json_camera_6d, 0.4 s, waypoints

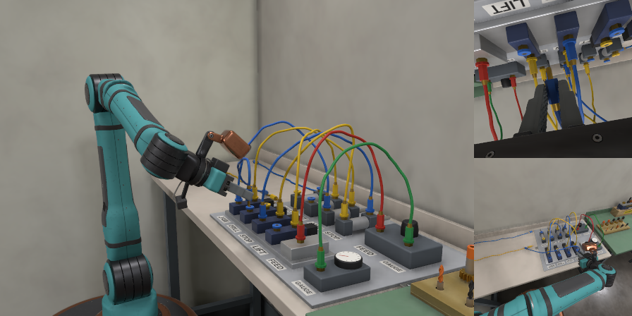R 20 86 1082, 80 40 45, -42 -18 89, 15. Camera 453, -2 -98 -21
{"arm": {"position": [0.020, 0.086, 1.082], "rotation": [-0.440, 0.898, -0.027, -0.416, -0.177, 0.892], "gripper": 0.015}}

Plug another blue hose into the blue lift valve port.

{"arm": {"position": [0.085, 0.112, 1.070], "rotation": [-0.416, 0.909, 0.001, -0.392, -0.180, 0.902], "gripper": 0.000}}
